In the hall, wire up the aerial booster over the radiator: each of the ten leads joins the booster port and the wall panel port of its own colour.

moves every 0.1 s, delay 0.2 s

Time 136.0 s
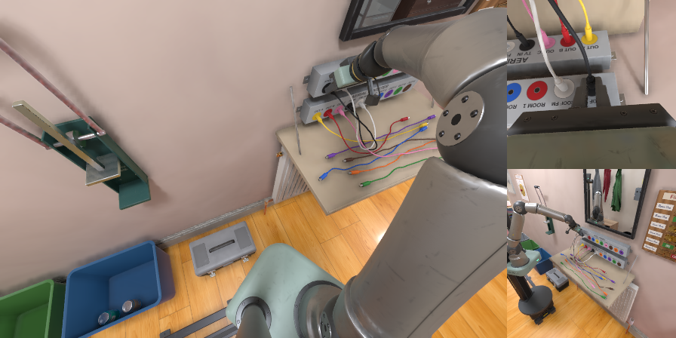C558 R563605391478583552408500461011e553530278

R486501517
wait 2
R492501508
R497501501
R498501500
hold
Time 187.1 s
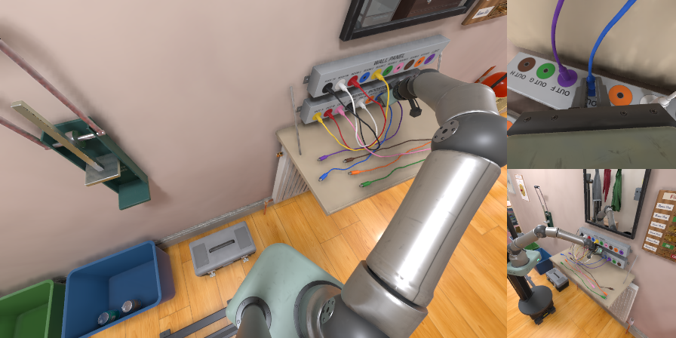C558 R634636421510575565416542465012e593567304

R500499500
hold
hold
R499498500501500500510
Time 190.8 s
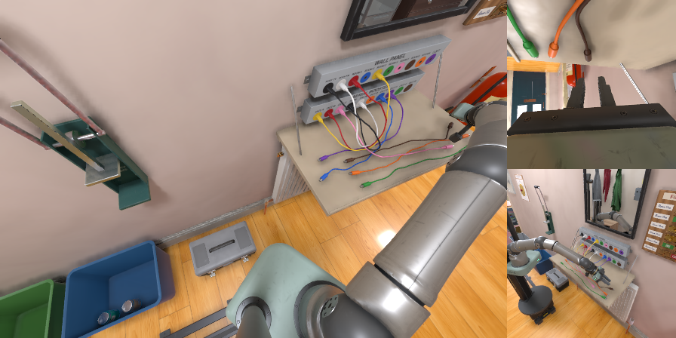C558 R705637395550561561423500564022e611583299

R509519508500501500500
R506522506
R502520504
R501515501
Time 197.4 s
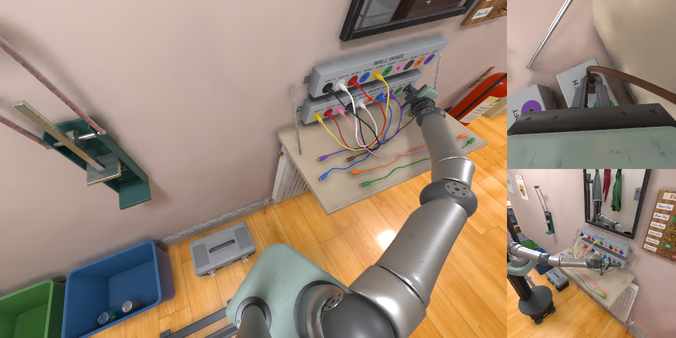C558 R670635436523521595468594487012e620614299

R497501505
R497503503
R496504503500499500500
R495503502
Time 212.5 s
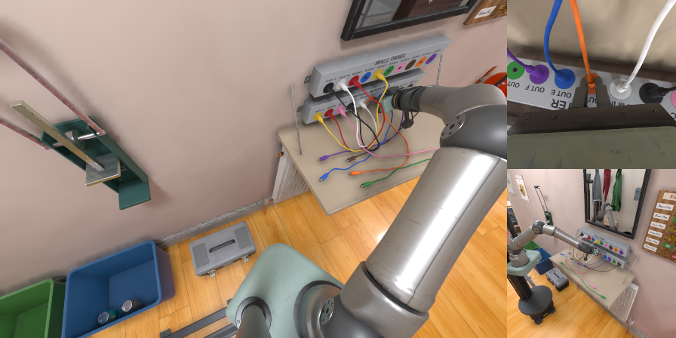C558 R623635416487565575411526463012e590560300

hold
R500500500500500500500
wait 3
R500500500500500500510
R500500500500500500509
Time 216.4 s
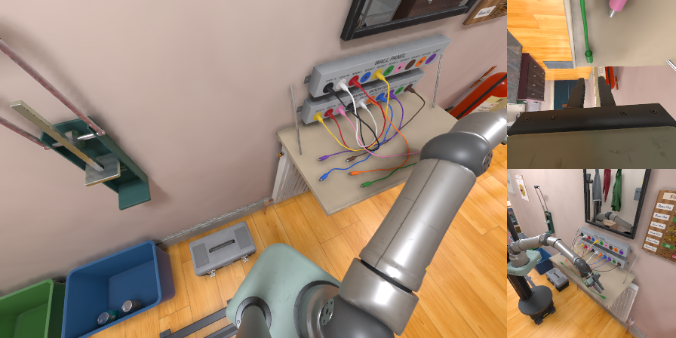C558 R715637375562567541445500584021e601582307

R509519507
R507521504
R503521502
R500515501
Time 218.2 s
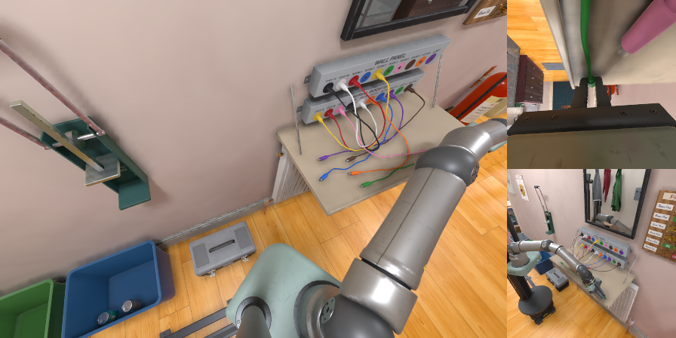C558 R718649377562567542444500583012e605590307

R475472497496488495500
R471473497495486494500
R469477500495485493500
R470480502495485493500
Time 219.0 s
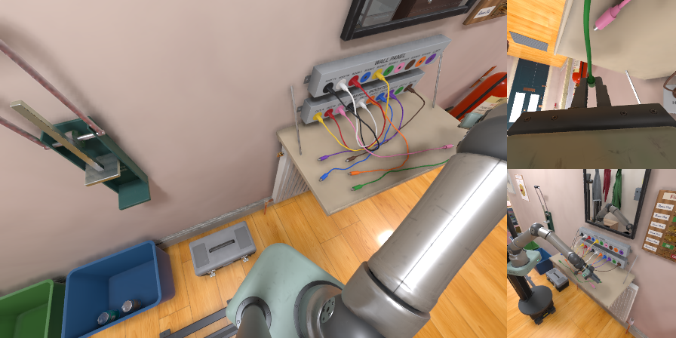C558 R696628377554562557419522554012e597557293

R476492512497485492500
R477493514497485492500
R478495516497484492500
R480498518497484492500
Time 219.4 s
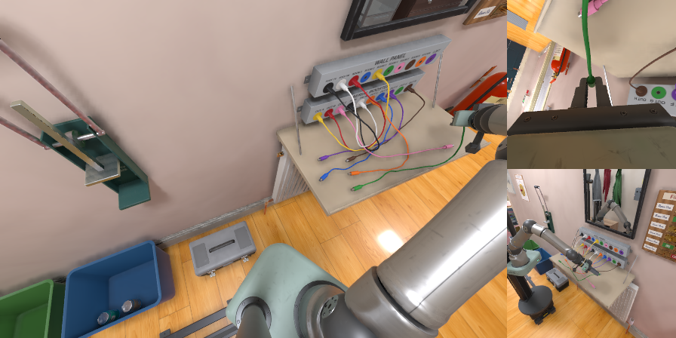C558 R684624382547559566412534533012e599551285

R482501519498485492500
R482503522498485492500
R484504523499485491500
R485507525499485491500e515516502
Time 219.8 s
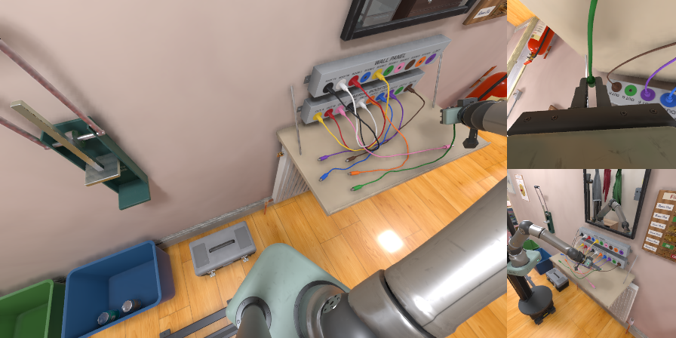C558 R676624390538556573412546510012e604553281

R488510527499485491500e515520506
R487512530500485491500e515524509
R489514531501486491500
R490515532501486491500
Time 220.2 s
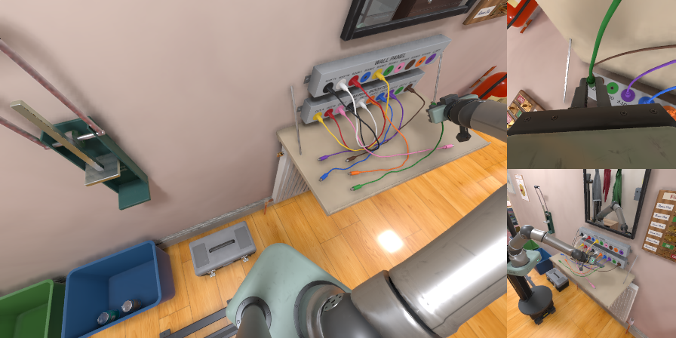C558 R669627401528553580419558489012e611562284

R491515531501488492500
R492513528501490494500
R492508523502492496500
R494504516501495497500
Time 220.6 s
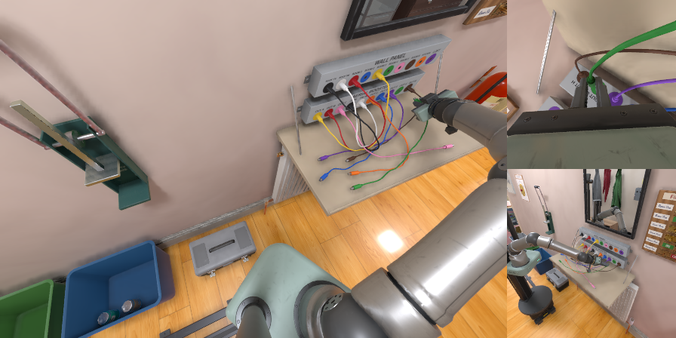C558 R665633415518549585431568475012e614575291

R497501508
hold
hold
hold
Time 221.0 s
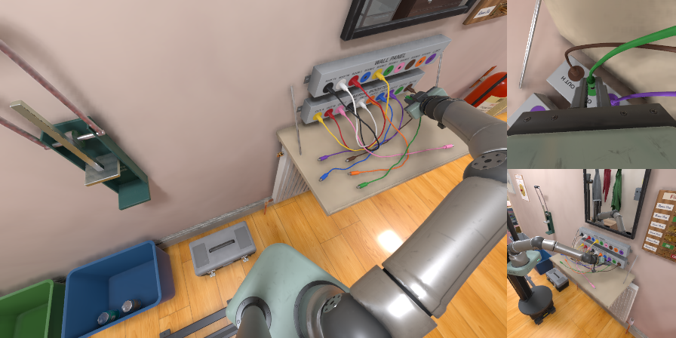C558 R662635421514548587435571472012e614579294

R498500505
R497500509501500500500
R495501512
R495500512
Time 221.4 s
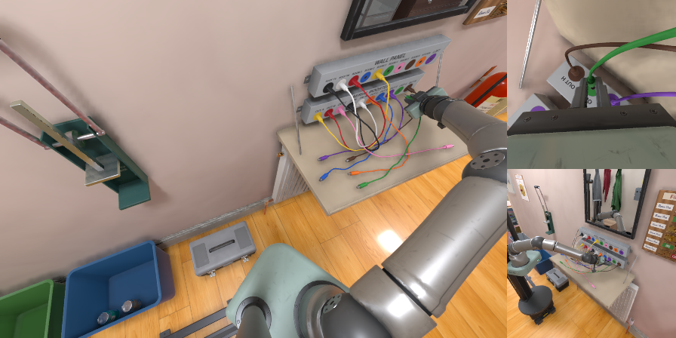C558 R662635422514548587435571472012e613580295

R495501511
R496500509
R498499507
R497500506
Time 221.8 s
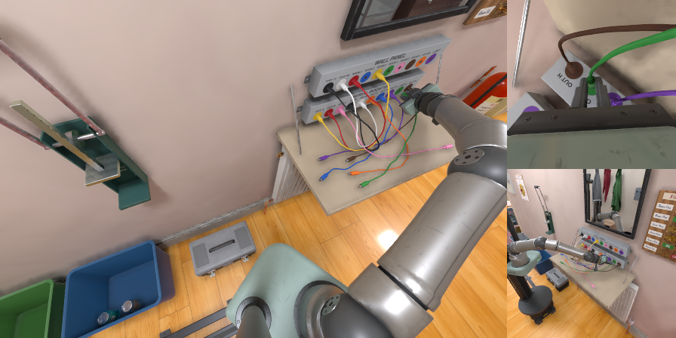C558 R660635427514547587435571472012e610583299

R498500505
R498500504
R496500505
R495500507
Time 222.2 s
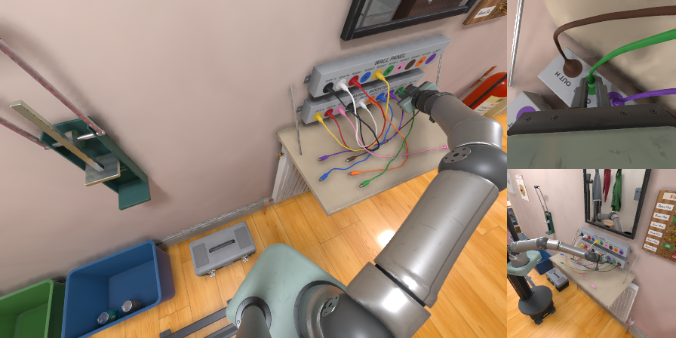C558 R659635429514547587435571472012e609584301

R494500509
R494500510
R493500510
R491500512
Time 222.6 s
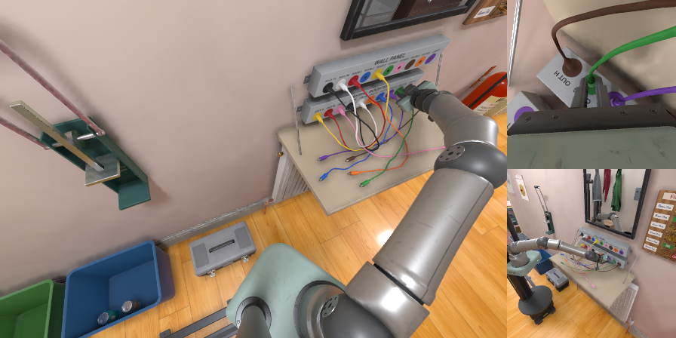C558 R658635430515548587435571472012e607584303

R491500512
R489500513
hold
hold
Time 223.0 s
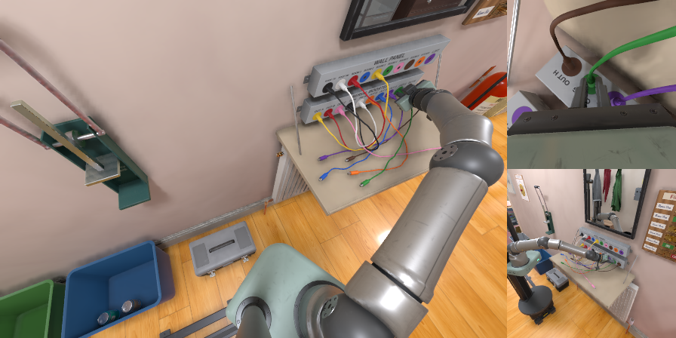C558 R658635431515548586435571472012e606585304

R495499506
R500499501
R500499500
hold
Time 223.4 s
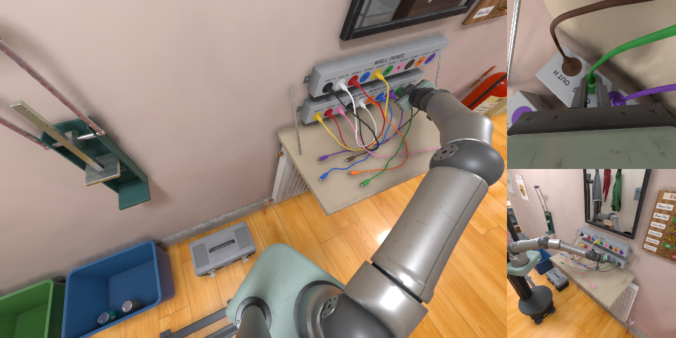C558 R658635431515548586435571472012e607584303

hold
R498498501500499500510
R499498501500499500509
R500500500
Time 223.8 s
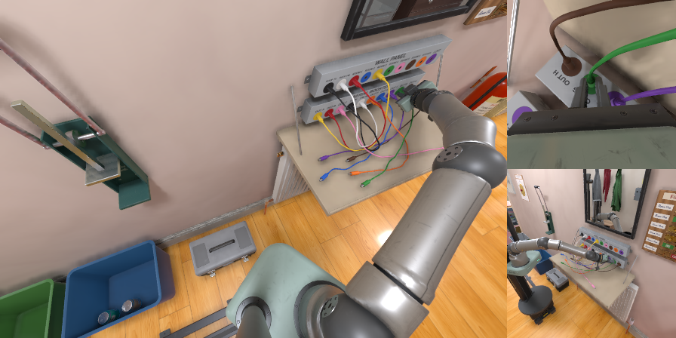C558 R658635431514547587435571472014e608585303

hold
R499497496
R496492490500498501500
R494487482498495502500
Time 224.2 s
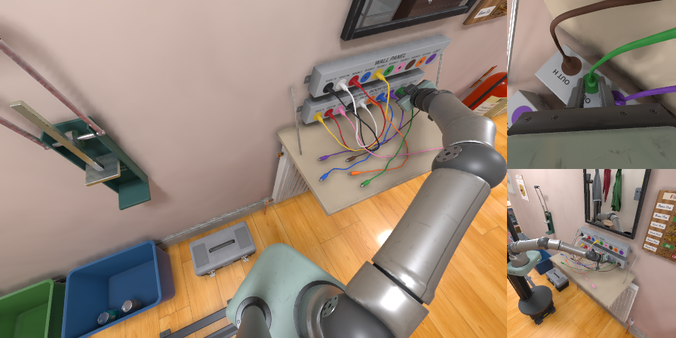C558 R658635431514547587435571472021e608584302

R492483474496492503500
R489480467495489504500
R487479460493486504500e502469475
R485480457492484504500e500471477
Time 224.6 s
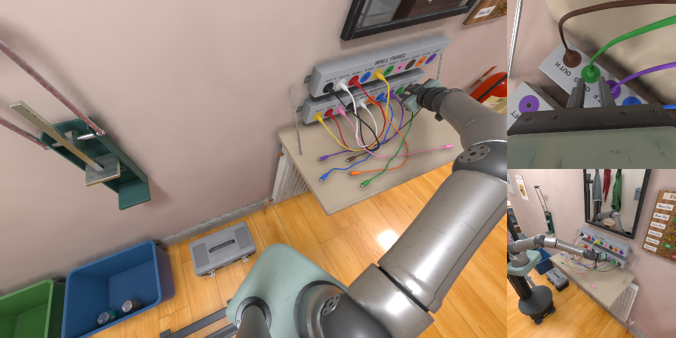C558 R655629421504551586436567463021e611573293

R484483457492484505500
R485488458491484505500
R484490459491483503500
R483492460491483503500
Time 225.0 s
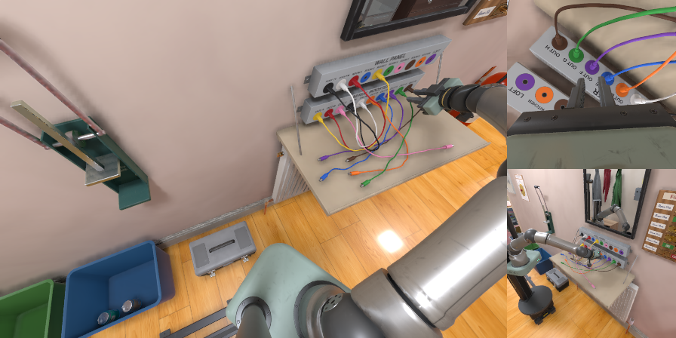C558 R649621403482560578443558442021e611562283

R482495460490483503500
R482498461490483502500
R481499461491483502500
R480501462491483502500
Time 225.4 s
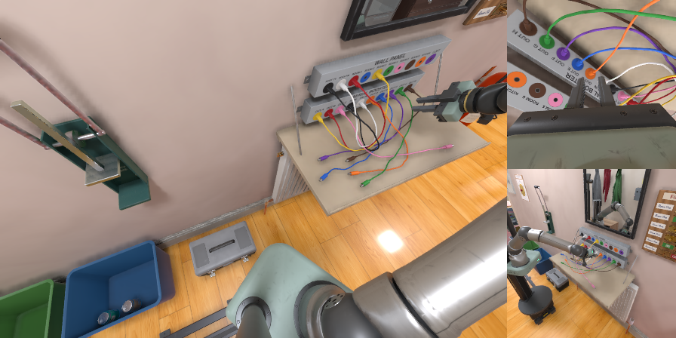C558 R641618385462568562458547423021e611557277

R478503463490483501500
R477505463490483500500
R476507463490483500500
R476508464490483500500
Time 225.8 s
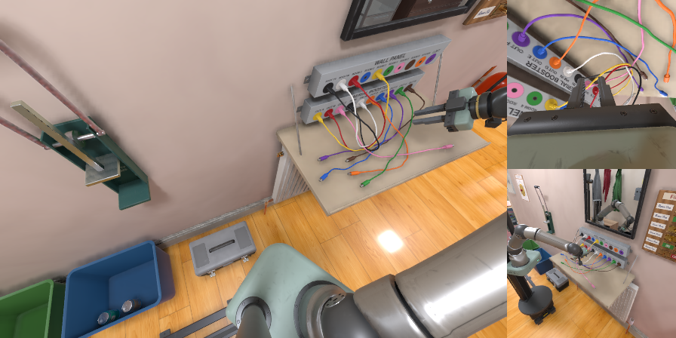C558 R632618369448575541478535409021e609553274

R474510464491483499500
R473513465491483499500e488489500
R472515465490483499500
R471517467490483499500
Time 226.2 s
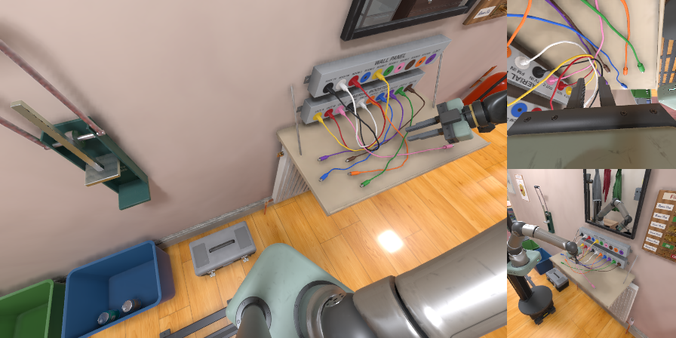C558 R622622353442579517503522403021e605548272

R469519467491483498500
R470520470492485498500
R474519474493487498500
R481518480494490498500
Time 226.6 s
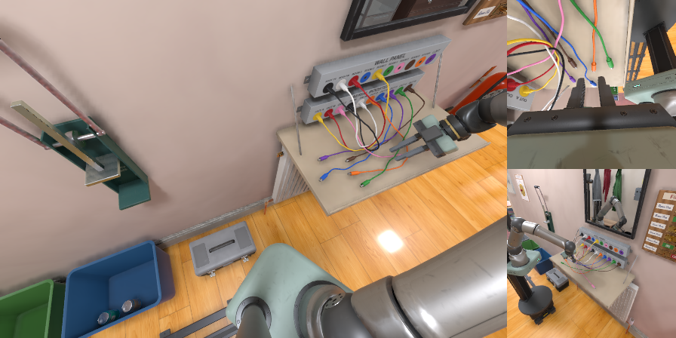C558 R609630338443582491528509404021e600544272

R486514487496493498500
R492509492498496499500
hold
hold
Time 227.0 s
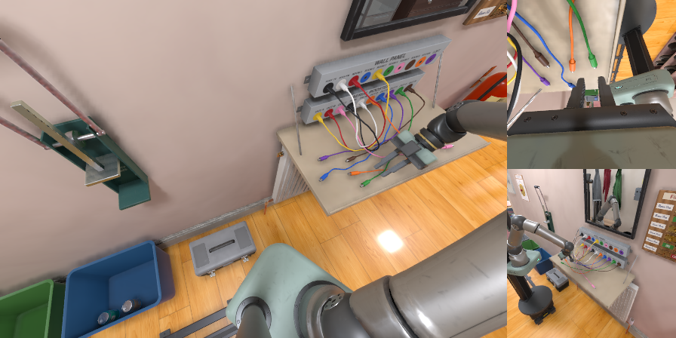C558 R601637330447582477540501409021e597543273

hold
R500500500
R499503500
R497508499500499500500
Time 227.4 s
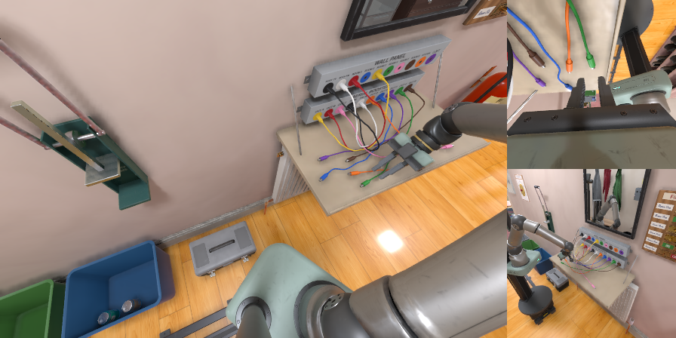C558 R601637329447582477541501409021e597543273

R494514498
R491518497500499500500
R492521497500499500500
R496521499500499500500
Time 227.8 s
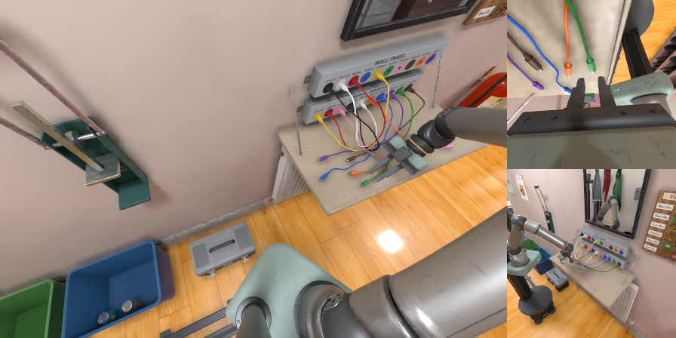C558 R598643329448582476542501409021e598544274

R499518500
R500513500
R500507499
R500503500
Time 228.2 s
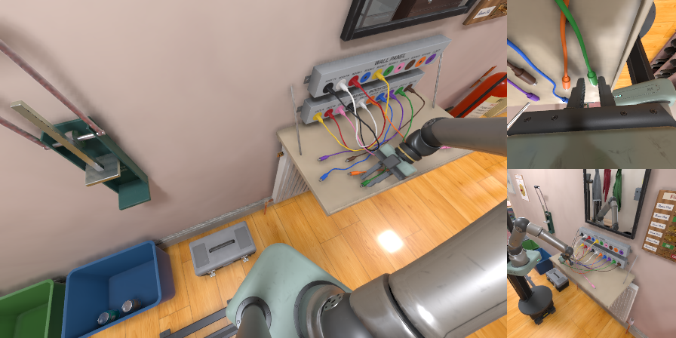C558 R597651328448582476543501410021e601547277

R500501500500500499479
hold
hold
hold
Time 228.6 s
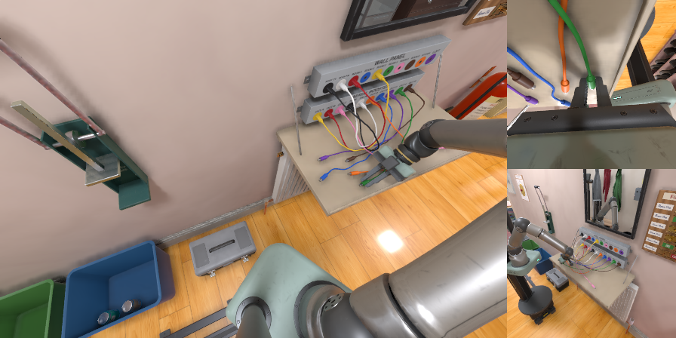C558 R597651328448582475543500410013e600547277

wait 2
R501493502501502500500
R502484503501504500500
R506476505502507500500
R510471510503511500500
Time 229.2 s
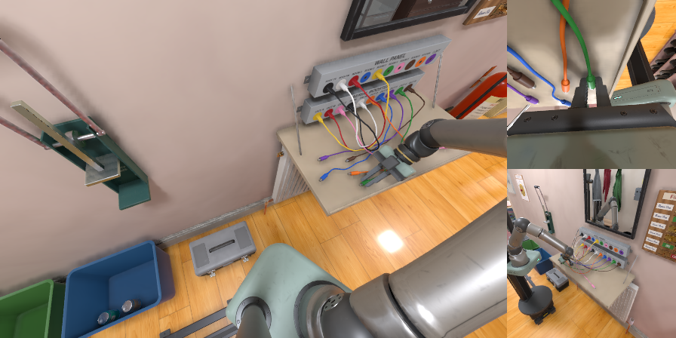C558 R597649329448582477541501409012e600546275

R514469514504515500500
R517469518505517500500
R518471520505517500500
R518474522505517500500
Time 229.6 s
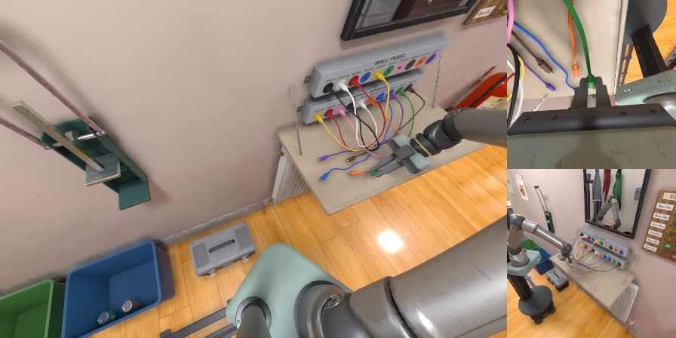C558 R602636334445583491524505403012e598541270

R518477523505518499500
R518478524505518499500
R517479524505517499500
R517481525505518499500
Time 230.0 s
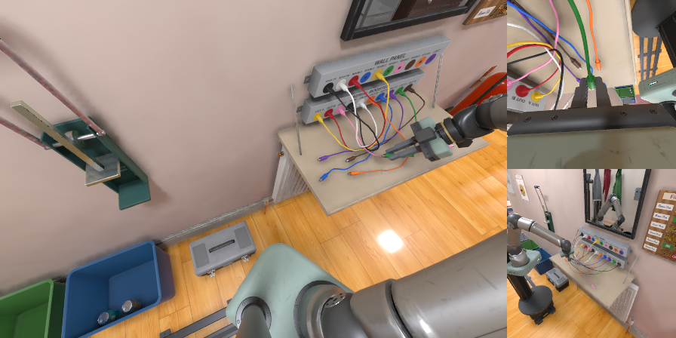C558 R610625344446584512497512401012e597539267

R517482527505518499500e494497502
R516483528505518498500e493498503
R515485529505518498500e495498503
R515485529505518498500
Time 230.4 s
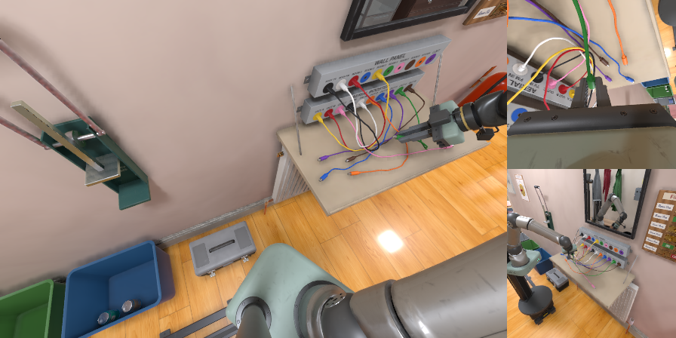C558 R618617355454583532471520406012e595538267

R514487530504517498500
R513488531504517498500
R512489532505518497500
R511490533505518497500
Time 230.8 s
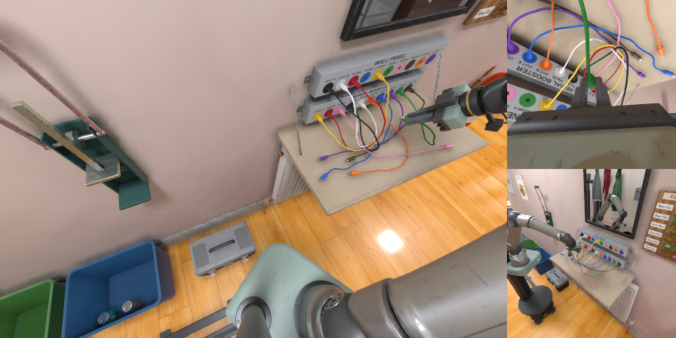C558 R624610368466581548448526419012e593538270

R509491535505518497500
R508493536504518497500
R505493537504517497500
R503495538504517496500
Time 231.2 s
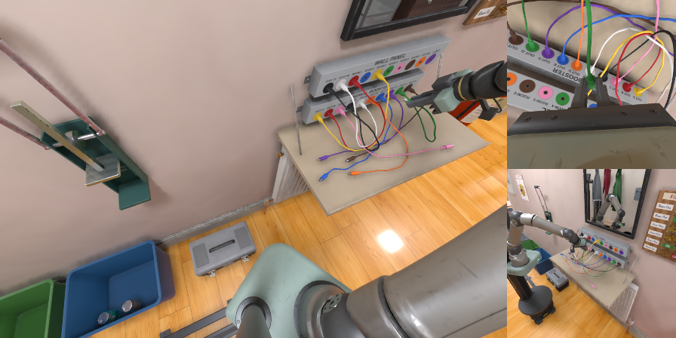C558 R628606383485578560429534438012e589539275

R500497536504515496500
R497499532503512497500
R496500524502509498500
R496500517501506499500
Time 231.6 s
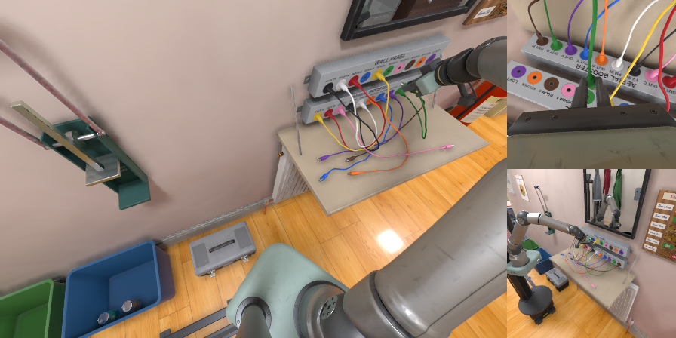C558 R629604399503575566419540458012e584542284

R497499509
R499500503500501499500
hold
hold
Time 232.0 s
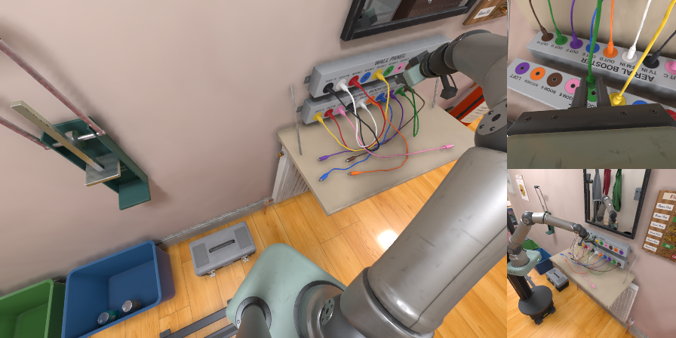C558 R627604406509574567416542465012e581543288

hold
hold
R500501499
hold
hold
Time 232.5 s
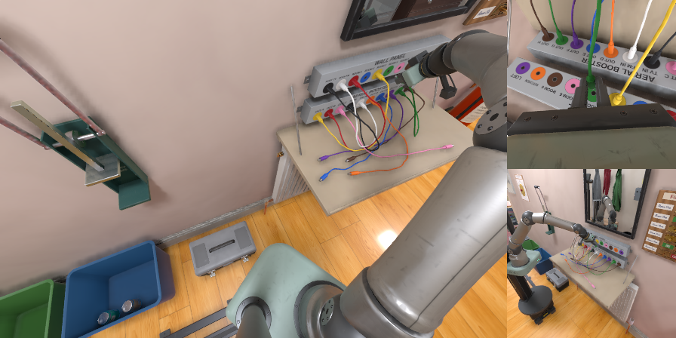C558 R627604406510574567417543465012e581543288

R500500500
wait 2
R499501505
R497501509
R495501512
R495499512
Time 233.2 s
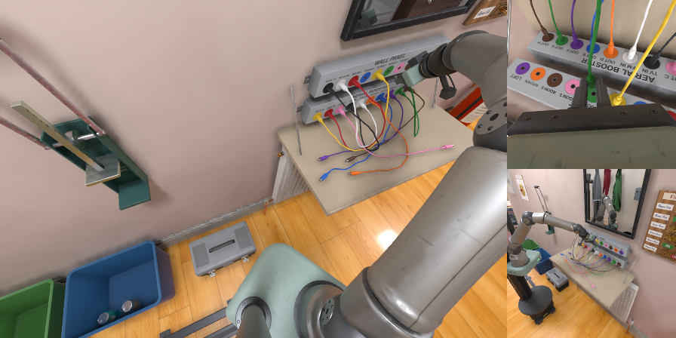C558 R627605407510574566416542465012e581544289

R495500511
R496500509
R498499506
R498500505
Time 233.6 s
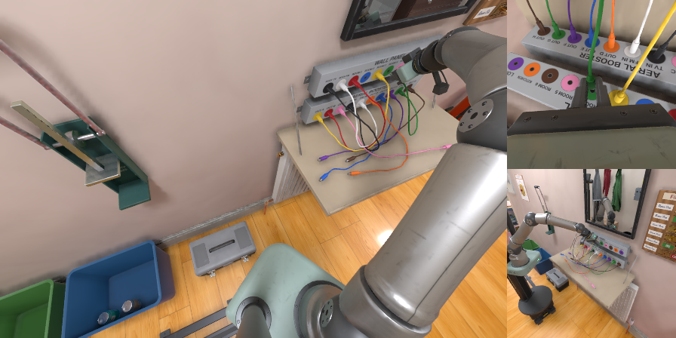C558 R625605412510574566417542465012e580546293

R497501505
R497500505
R497499505
R495500507
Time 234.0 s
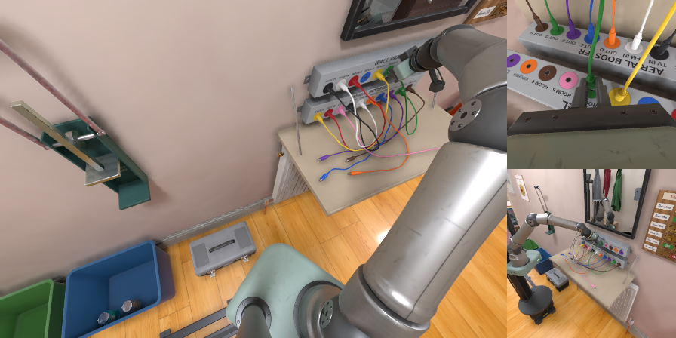C558 R624605414510574566417543465012e579548294

R494500509
R493500509
R491500511
R490500512
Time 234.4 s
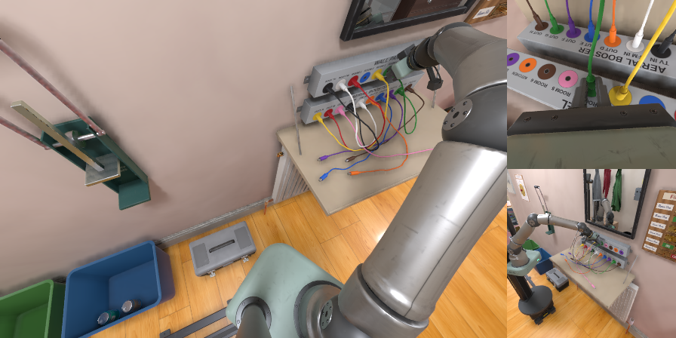C558 R623605415511575566416543465012e578549296

R490500510
hold
hold
R496500504
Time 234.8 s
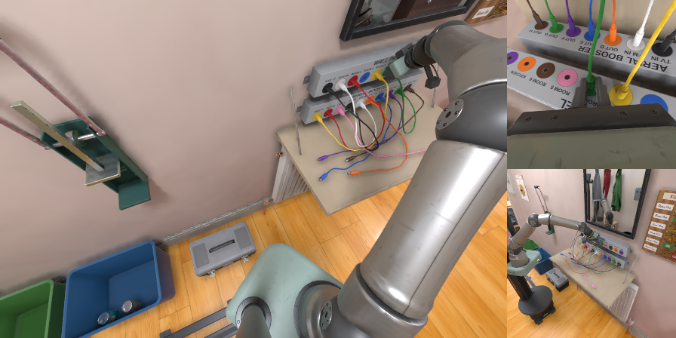C558 R622605416511575565416543466012e578549297

R500500500
R501499499
R500499499
hold
hold
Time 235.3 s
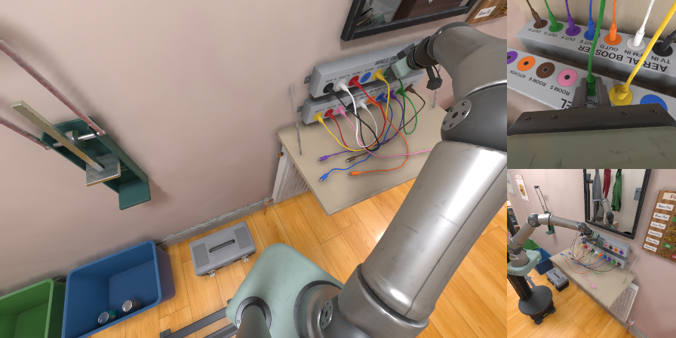C558 R623605416510574566417543465012e579549295

R500499499500500500510
R500499499500500500509
hold
hold
R500497498500501501500
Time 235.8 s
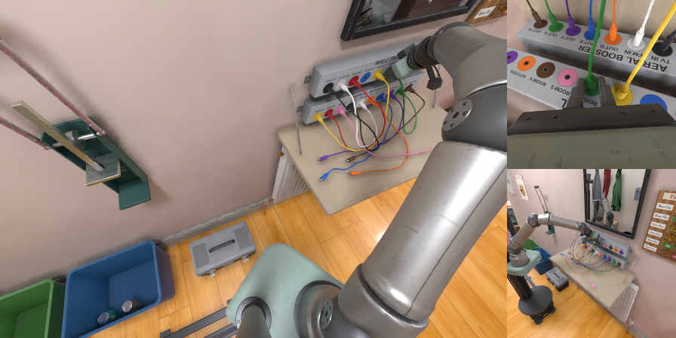C558 R623604416510574566417543465021e579548295

R500491494500503501500
R502486489500506501500
R506486487500509503500
R512490486500513504500
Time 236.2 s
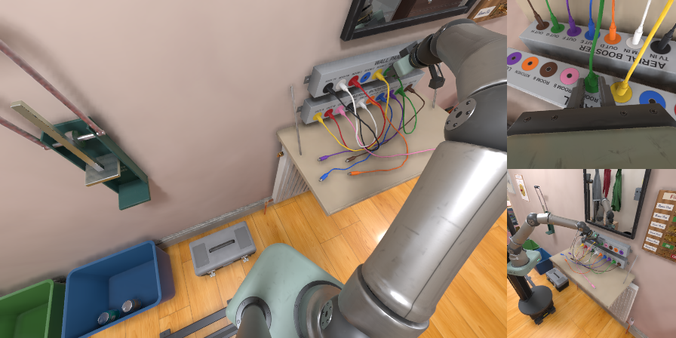C558 R623601413512574566414542469021e577546293

R518494485501516504500
R520498484501517504500
R522502484501517504500
R522505485501517505500
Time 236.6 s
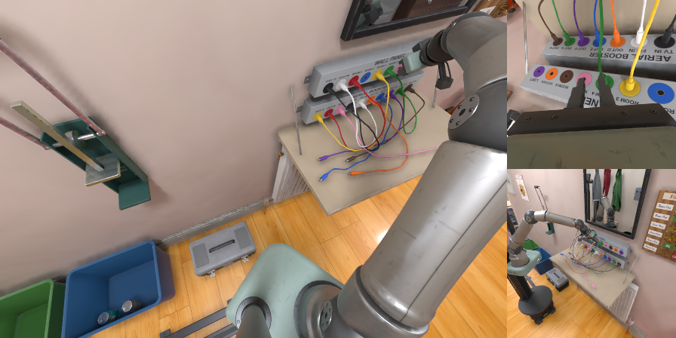C558 R630598407522574563407536490021e574543291

R522507485501518505500
R523509484501518504500
R522510485501517504500
R523511484501518504500
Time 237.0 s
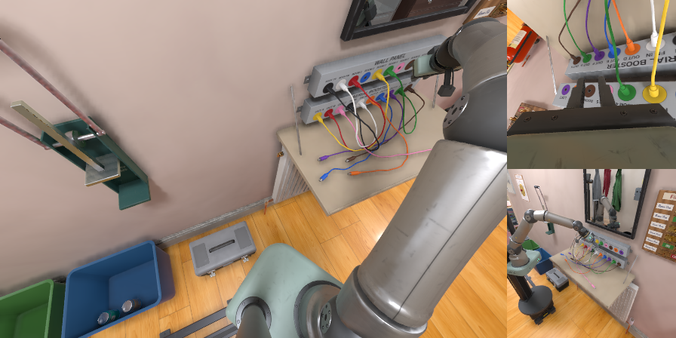C558 R640601400533575557406529516021e572543292

R523513485501518504500
R522513485502517504500e495507510
R523514484502517504500
R522515484502518504500
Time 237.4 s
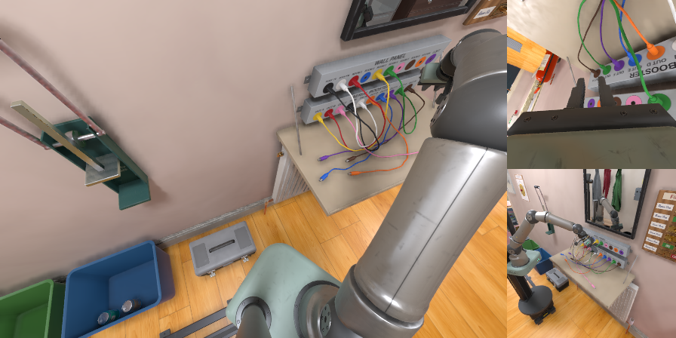C558 R651606393542577549412522541021e570545295

R522515484502518503500
R522516483502518503500
R523517483502517504500
R523518484502517504500
